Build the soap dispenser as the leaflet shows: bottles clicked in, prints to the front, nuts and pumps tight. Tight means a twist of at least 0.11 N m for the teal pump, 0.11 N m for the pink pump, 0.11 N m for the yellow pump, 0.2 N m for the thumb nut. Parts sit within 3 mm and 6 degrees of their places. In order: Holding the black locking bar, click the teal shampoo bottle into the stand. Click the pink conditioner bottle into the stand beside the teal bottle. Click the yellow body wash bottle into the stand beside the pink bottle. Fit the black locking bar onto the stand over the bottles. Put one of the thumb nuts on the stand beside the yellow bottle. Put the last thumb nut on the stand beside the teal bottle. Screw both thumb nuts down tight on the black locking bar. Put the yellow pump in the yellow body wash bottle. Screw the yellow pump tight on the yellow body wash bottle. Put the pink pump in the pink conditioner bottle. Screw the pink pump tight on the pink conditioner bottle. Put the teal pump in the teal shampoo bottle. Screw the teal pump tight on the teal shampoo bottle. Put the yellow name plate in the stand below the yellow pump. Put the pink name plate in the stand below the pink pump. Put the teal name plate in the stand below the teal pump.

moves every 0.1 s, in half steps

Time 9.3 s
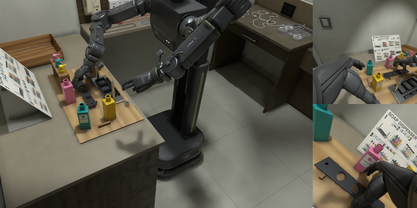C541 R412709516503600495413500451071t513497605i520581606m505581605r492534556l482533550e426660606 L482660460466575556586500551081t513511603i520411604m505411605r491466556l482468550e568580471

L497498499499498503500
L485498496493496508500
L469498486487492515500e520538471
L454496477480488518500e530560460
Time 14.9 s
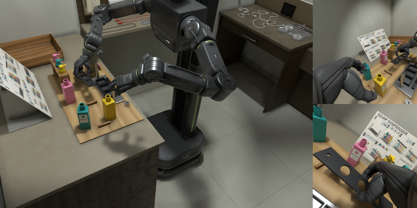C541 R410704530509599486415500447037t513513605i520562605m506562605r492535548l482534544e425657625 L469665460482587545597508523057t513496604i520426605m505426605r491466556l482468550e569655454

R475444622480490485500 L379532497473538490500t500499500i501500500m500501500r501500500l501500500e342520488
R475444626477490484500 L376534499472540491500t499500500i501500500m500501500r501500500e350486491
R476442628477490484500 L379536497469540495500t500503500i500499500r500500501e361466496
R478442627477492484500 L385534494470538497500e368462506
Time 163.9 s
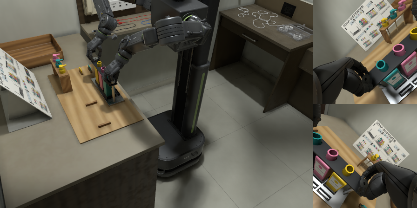C541 R424687548500600500413500451019t513524604i520554605m506557605r492533550l482533545e424619629 L453687500502600501592498539019t513477604i520445605m505446604r492467550l482467545e518605460

R504500503500602500500t500503499i499498499r500501499e507420373 L502498499500610504500t498494499i500502500m501500501r500499498e586566442
R502500504502610499500t500502500m500497499l500501500e527398355 L502500499501596502500t498495499i500502500m500500501r500499499l500499499e560538468
R503500505503618501500t500501500i499498500m500497499r500502501l500500501e546396348 L502500499501578502500r500498500e537526480
R503498505503620501500t501504499i500497499m500495498e560408355 L500498500501566502500i499504499m500501499
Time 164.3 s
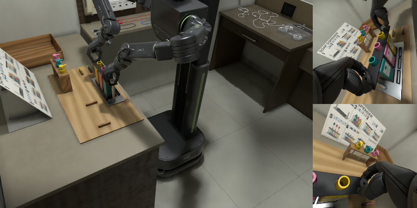C541 R424687548501600500401501512021t513523604i520555605m506557605r492534549l482534545e427604607 L453687500501600500598499481020t512477604i520443606m505445605r492466548l482466544e529613453

R503498505501608502500t501509498i499495499m499494498r500501500e562428378 L501498502501554502500t499497499i500503499l500499501e512514492
R502496504501590502500t501508498r500501498l500501499e558448402 L501498502501546502500t499498499i500503499m500500499r500500501l500500501
R504496503500558500500t502509498i498493498 L502498504501530502500t499496499i500505499r500500502l500500502e507522492
Rt503507498i499494498m500498499l500501498 Lt500490498i499508498m500503499r500500501l500500501
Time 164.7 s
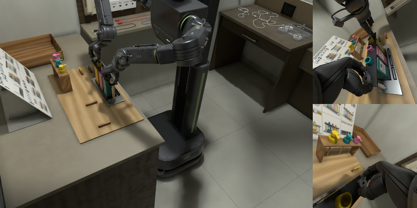C541 R424687549500600500422500563019t511523604i520556605m505555605r492536549l482534544e436593589 L452687500500600500589500454022t512478604i520443605m505444604r492465549l482466545e531615452

Rt503504499i500496499m500499500l500500499 Lt501484496i498511497m500507498r499500500
R501498502500502500500t503503499l501500500 L502500504500502500500t501481494i498512497m500509497r499500498l500499498
Rt502504499i499495499r500499501l500500501 Lt501482495i498511497m500507498
Rt502505499 Lt501484495i499510497r500499498
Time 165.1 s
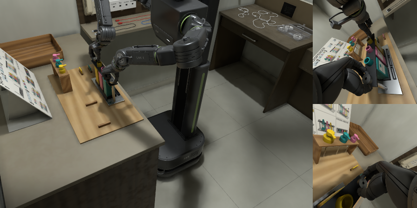C541 R424687549500600500425500566020t512523604i520556605m505555605r492536548l482535544e437593588 L452687500500600500588500452020t512477604i520444605m505445604r491465549l482465544e531616451

Rt502506499i499494499 Lt501487497i499507498m500505499l500500499
Lt500490498i499506499m500504499r500499499
Lt500493498i499504499m500503499
R499498503t503505500i499495499 L500500504t500495499i499504499m500502499
Rt503504500i499496499l501499501 Lt500496499i499503499m500501500r500501501l501500501
Rm500499500r500500501 Lr500501502l501501502
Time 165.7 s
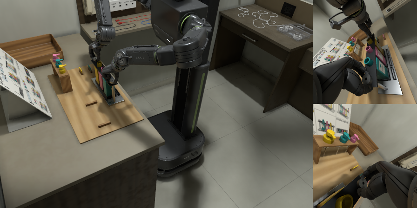C541 R424687549500600500425500566020t512522604i520555606m505555605r492535549l482535544e437593589 L452687500500600500588500452021t512478604i520444605m505445605r491464547l481465543e531616451

R501498502t503503499m501500500 L502500504t501495499
Ri499497499r500500502l500500501 Lr500501502
Rt502502499l500500502 Lt501494499i500504499m500502499r500500501l500500501
Ri500498499r500500502
Rt501501500i500499500r500500501l500500501 Lt501497500i500502500m500501500
R501498502500498500500t500501500i501500500r500500499l500500499 L502498504500498500500t499500500i499500500m500500501
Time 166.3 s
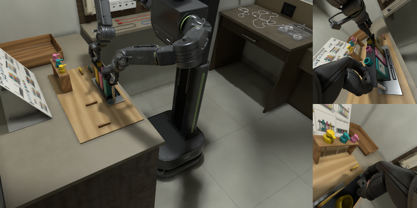C541 R424687549500600500425500566022t512521604i520555605m506555605r492535552l482534547e437593589 L452687500500600500588500452021t512479605i520444605m505445605r491465550l482466546e531616451

R501498502500484500500t500499500i500501500m500501500 L501500502500486500500t500501500i499499500m500499500r500500499l500500499
R501498502500462500500t500498500i500502500m500502500e505486511 L501500502500470500500t500502500i500498500m500498500
R501498502498436501500t500498500i499503500m500503500 L503500501500450500500t500502500i500497500m500497500
R501498502498412501500t500497500i500503500m500503500 L503500501500434500500t500503500i500496500m500496500
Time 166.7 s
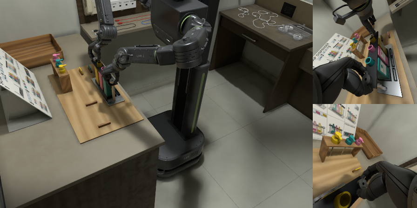C541 R424687548500600500414500550025t512520604i520557606m506557605r492535550l482534546e437591591 L452688500501600500594499465025t511480605i520443605m505443605r492465549l482466545e531617451

R504500503500394500500t500496500i500506500m500505500r500500502l500500501e479496574 L501498502500420500500t501504500i500494500m500494500r500500502l501501502
R505500502500384500500t500497500i500504500l501499502e455532612 L499500503498408501500t501503500i500495500m500495500e462516509
R504500503499382498500r499500503l500499503e440570645 L499498503498400501500i500496500m500495500l501502503
R501500502497382499500e441598667 L499498503498398501500i500497500m500498500r500500502
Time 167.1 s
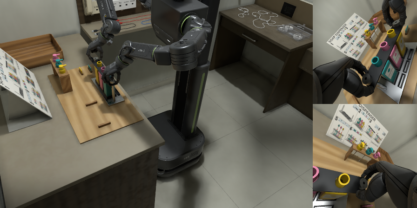C541 R425687548501600501401501487033t512516604i520562606m506562605r492535552l482533548e431594607 L453688500501600501599499516034t512484605i520437605m505437605r492465551l482467547e526619452

R497500504498384501500e460608665 L499498503498400501500m499500500l500500501e420482537
R497498504498388501500t501500500r500500502l500500501e479606649 L501500502498404501500i500501500m500502500r500500502l500500501e413456554
R500498504496398502500l501500501e495588622 L503498501498404501500l500500501e408432572
R500498504496412502500e504568589 L503498501498398501500i500502500r500500502e404412592
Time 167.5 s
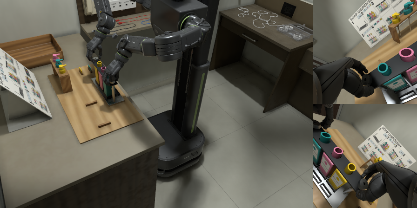C541 R424687548501600501431501428033t513516604i520562606m506562605r491534555l482533549e426611633 L452688500500600501573499568035t512484605i520437605m505437605r492465553l482468548e513614460

R499498503498436501500r500499501e506544555 L502498499497400499500l500500501e412412601
R499498503498464501500 L504498498497410499500e430426595
L504496498499432498500m500504499r500501501e453452570
L504496498500460500500t502497500m500502500l500499501
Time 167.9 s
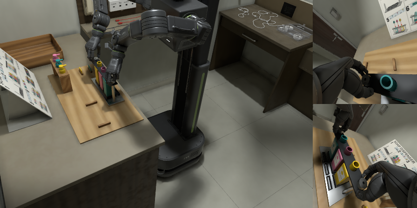C541 R424687549500600500454500411033t513516604i520562606m506562605r491534556l482533550e427616640 L452688500499600500529500596036t510486605i520438605m505437605r492465555l482468549e500601475

R503500496 Lt504496499
Lt501498500
hold
hold
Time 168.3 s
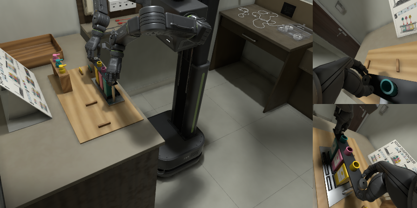C541 R424687548500600500454500411033t513516604i520562606m506562605r491534556l482533550e427617640 L452687500499600500521500598033t513483605i520438605m506438605r492466555l482467550e499600477

Lt500501500
R503498501
hold
R504498500 L504500498
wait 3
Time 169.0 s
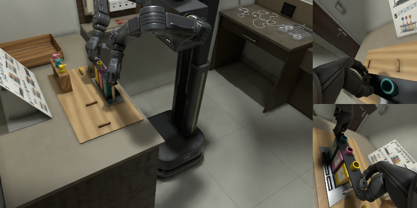C541 R424687549500600500454500411033t513516604i520562606m506562605r491534556l482533550e427617640 L453687500500600500522500598033t513484605i520438605m506438605r492466555l482467550e499600477

Rt500503500i500496500m499497500 L502498499500502500500t500497500i500503500m500503500e498494505
R502500499500502500500t500505500i500494500m499495500 Lt500495500i500505500m500505500e498488510
R502498499500504500500i500494500m500495500 L502498499500504500500t500495500m500505500e498484514
R502498499500508500500t500504500m500496500 L502498499500508500500t500495500i500505500m500504500e500484513
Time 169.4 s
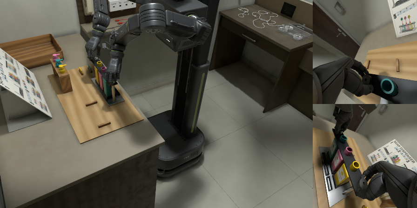C541 R424687548500600500453500412024t513521604i520557606m505558606r491534556l482533550e427617640 L452687500500600500523500597025t513480605i520442605m506443605r492466555l482467550e499598479

R502498499500528500500t500505499i500496499m500497499 L502498499500528500500t501486497i500506499m499507498r500500499l501500499e510484502
R503500501500552500500t502519494i499489496m499490496r500500498l500500499 L502500499500550500500t503469487i498514495m499514493r500500498l501500498
R504500500500580500500t503530487i498483494m499485493l500500498 L504500498500580500500t504464483i498516494m499516492
R504498498500600500500t503527489m500487495r500500497e480500425 L503500496500600500500t502473489i499510497m500512495r500500498l501500498e564514430
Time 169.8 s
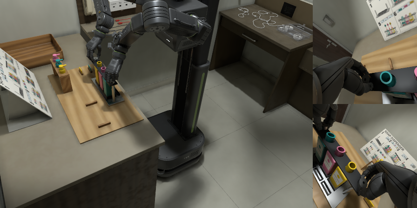C541 R424687549501600500427501432017t512525603i521556605m504555604r491534554l482533548e426618636 L452688500500600500553499585017t515476604i519446604m504446604r492466553l482467548e502596477

R504498498500604500500i497483495m500487495l501500498e485474403 L504498498500616500500t499480493i499506498m500508497r500500498l501500498e589550397
R504498498501602502500t505522492i497484495m500488496r500500498l501501498e494448388 L504498498501620502500t497484494i499505498m500506497r500500498e607584384
R502498499503604501500t505517495i497489497m500491497r500500498e510422371 L503498496501618502500t496489496i499503499m500504498r500500498l500500498e610590395
R501498502503610501500t506512497i497492498m500494498r500500498l500500498e527410359 L501498497501616502500t495493498i500501500m501502499r500500498l500500498e600578422
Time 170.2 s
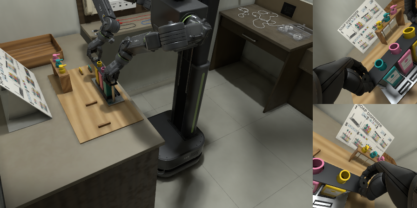C541 R424687548501600500401501487018t509524604i521554605m505555605r492534552l483533546e424611619 L452688500502600501595498530018t516476604i519445604m504445604r492466551l483467546e518606460

R501498502503618501500t507509498i497494498m500496499r500500498l500500498e542410354 L501498497499608503500t495494498m501503499r500500498e582554448
R502498504501618502500t508506499i498495499m500497499r500500498e552424365 L501498497502598504500t495489497i500504499m501505499r500500498l500500498e558532468
R502498504501606502500t508505499i499496499m500498499r500500498l500501498e556438383 L501498497502582504500t494485495i500507498m500507498r500499498e538522482
R501498502501588502500t507503500i499496499m500499500r500501499l500501499e552452407 L501498497502568504500t494482494i499509498m500509497l500499499e522514490
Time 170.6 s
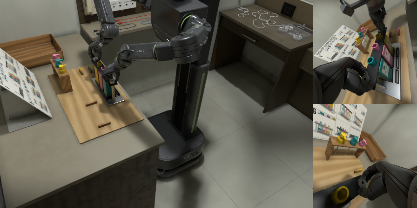C541 R425687549500600500414500551019t511523604i520556606m505554604r492533549l482534544e432597597 L453688500501600500597499475018t517475604i520445605m505445605r492466549l482467544e529613453

R499498498501558502500t506502500i499496499m500502501l500501500 L499498498501554502500t493483493i499509497m500509496l500499499e514514491
Rt502502499i499497499m500501500r500501501l500500502 L499498498501544502500t492484494r500499499
R500498500t502502500r500501502 L500498500501528502500t491486495i499508498m500508497l500499499e505516496
Rt501501500i500498500r500500502l500499502 L500498500
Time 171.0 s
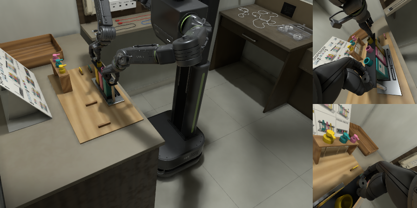C541 R424687549500600500425500566021t513521604i520555605m505555605r492535550l482534546e436594589 L453688500500600500589500454018t517475604i520445605m505445604r492465548l482466543e531615452

Rt502505499i500497499m500499500r500500502l500499502 L500498500500506500500t490485494r499499499
Rt502510498i499495499m500497500l501500501 Lt489486495i499507498
Rt502511497m500497499r500501498l500501498 Lt489488496i500506498m501506498
Rt502509498i499494499m500497499r500500498l501501498 Lt489489496
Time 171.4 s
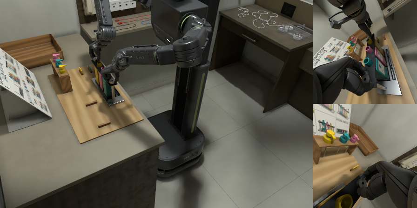C541 R424687549500600500425500566020t513522604i520555606m505554605r492535551l482534546e436594589 L453688500500600500588500452019t517476604i520445605m505445605r491464547l482465543e531616452

Rt502507499i500495499m500498499r500500498 Lt490489496i500505498
Rt502505499i500496499m500499500r500500499l500500499
R499500503t502504499 Lt490487496
Rt502503499i499497499r500500501l500500501 Lt489483494i499507498m500508497
Rm499500500l500499502 Lt489480492i499509497m500510496
Rt501503500i500498500r500500502
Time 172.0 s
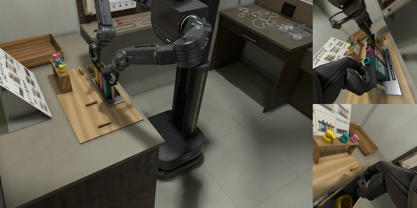C541 R424687549500600500425500566021t513521604i520555605m505554605r492535550l482534545e436594589 L453688500500600500588500452018t516476604i520445604m505445605r491464547l482465543e531616452

Rr500500502l500499502 Lt489481492
Rt501507499m500499500 Lt489482493i499508498m500509496
Rt501505499
Rm501500500 L501500502500500500500t489483493i499507498
Rt502504499
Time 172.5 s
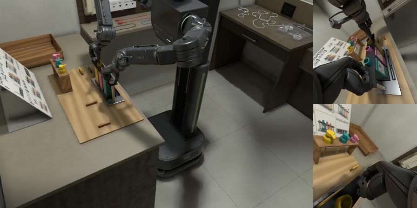C541 R424687549500600500425500566021t513521605i520555606m505554605r492535552l482533547e436594589 L453688500500600500588500453018t516476604i521445604m506444604r491464547l482465543e531616452

hold
Ri499498499
L501500502500500500500
hold
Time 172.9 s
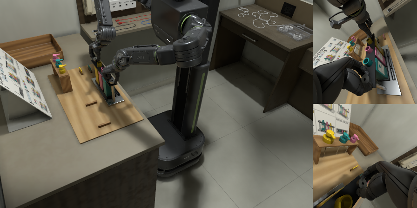C541 R424687549500600500425500566021t513521604i520555606m505554605r492535552l482533547e436594589 L453688500500600500588500453018t515476604i521445604m506444604r491464547l482465543e531616452

hold
hold
Rt501503500 L500498500t493488496i499504499m500506498
R500498500500494500500t500501500i500499500 L499498498500498500500t498497499i500501500m500502500
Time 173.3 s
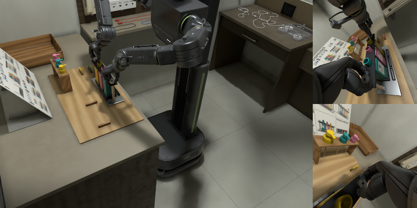C541 R424687549500600500425500566021t513521605i520555605m505554605r492535552l482533547e436594589 L453688500500600501588500453019t514476604i521445604m505444605r491464547l482465543e531616451

R500498500500474500500t500499500i500501500m500501500 L499498498500482500500t500501500i500499500m500499500
R501500502500448500500t500499500i500502500m500502500 L499498498500464500500t500501500i500499500m500499500
R501500502499418498500t500498500i500502500m500503500 L500500500499444498500t499502500i500498500m500498500
R503498501500396500500t500497500i500503500m500503500e495478555 L500498500500430500500t499502500i500498500m500498500
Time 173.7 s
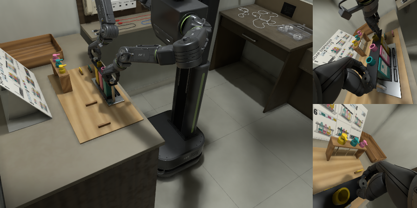C541 R424687548500600500407500537025t512519605i520557606m505557605r492535552l482533547e435592593 L453688500501600501597499474023t515478604i521443605m506442605r491464547l482465543e531616451

R505498502500384500500t500495500i500506500m500506500r500500501e477500588 L501498502498414501500t499504500i500496500m500496500
R505498502500382500500t500497500r500500502l500500501e456538622 L499498503499404503500t500503500i500497500m500496500
R504500503499394498500t500499500e449568636 L499498503499400503500
R500500504498414501500l500500501e459576625 L498498505498404501500t500502500r500500501l500500501e429496527
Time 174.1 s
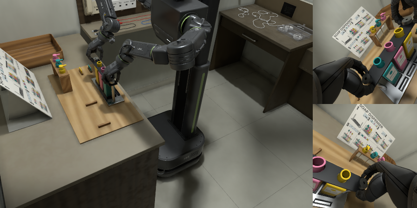C541 R425687548501600501403501477033t512516605i520562606m506562605r492535554l482533548e430596611 L453688500500600501597499522029t515481604i521440605m506439605r491464547l482465543e526619453

R500500504498446501500r500500501l500500501 L500498504498416501500t499502500l500500502e427476537
R501498502498474501500r500499501l501500502 L504498503500432500500t498502500i499499500r500502505l500501503e434456542
L504498498500456500500i499499501r500501503l501502505
Rr500499501 Ll500501503
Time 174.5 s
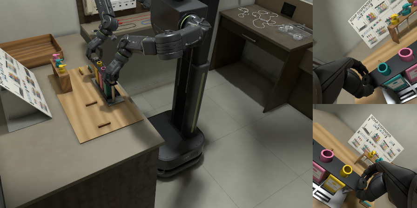C541 R424687549500600500411500455033t512516605i520562606m506562605r492534555l482533550e427602621 L452687500500600501579500561032t513483604i520439605m506438605r491466551l482466546e515614459

Lr500501503l500500502
L503500501m500500501l500500501
Li500499500
Lr500500502l501500501
Ll501500501
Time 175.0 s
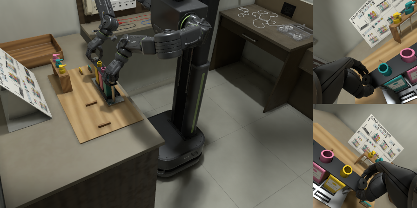C541 R424687549500600500411500455033t512516605i520562606m506562605r492533555l482533550e427602621 L452687500500600501577500563033t513483604i520438606m506438606r491467554l482467549e514614459

Rt500503500i500496500m500497500e497508504 Lt500498501i500504500m500503500l501500502
Rt500506500i500494500m500495500 Lt500496501i500506500m500506500r500500501e497492504
R500500500500502500500i500494500e494518505 L502500499500502500500i500506500
R500498500500504500500t500505500i500494500m500495500e494520505 L502500499500504500500t500495500i500506500m500506500e496482506
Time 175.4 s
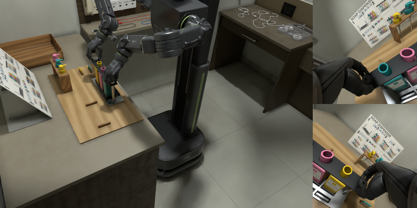C541 R424687548500600500411500455024t513521605i520557606m506558605r492533555l482533550e427603622 L452687500500600501578500563024t513480605i520443606m506443605r491467555l482467550e514613460

R500500500500506500500t500505500i500494500m500495500e494522505 Lt500494500i500506500m500506500e496480506
Rt500500499i500499500m500495500 L503500501500504500500t500499500i500506500m500506500
R500500500500504500500t501510497i499494498m500496498r500500499l500500499 L503500501500504500500t500494499i499503499m500503499
R503500501500504500500t502521493i498490496m499492496r500500498l500500498 L503500501500504500500t501483495i498508497m499507497r500499498l500500498
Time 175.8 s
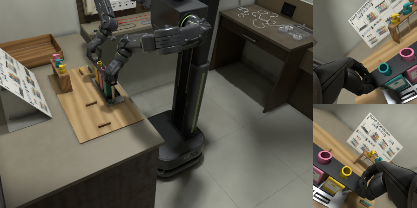C541 R424687548500600500409501458021t512522604i520555606m506555605r492533555l482533550e426606622 L452687500500600501579500561021t513479605i520446606m506446606r491467555l482467550e514610460

R503498501500508500500t502522493i498490496r500500497 L503500501500508500500t502473490i498512495m499511494r500500497
R503498501500526500500i499491497l500500498 L503500501500528500500t502471488i498514495m499513494
R501498502500550500500i499490497m500492497r500500498l501500498e502486448 L502498499500550500500t502471488i498515494m499514493r500500498l501500498
R501498502500570500500t503521493i498489497r500500498e513464419 L502498499500570500500r500500498
